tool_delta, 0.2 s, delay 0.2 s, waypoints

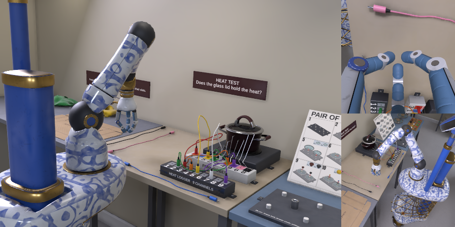R -174 473 1567, 2 100 1, 87 -2 50, 12, tips 0 -14 147, 12 7 147, -12 7 146. Base. Camera 590, 1 24 97, 100 -4 0

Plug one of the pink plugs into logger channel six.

R545457553499500468499t500501500i500500500m500500500 B500500500
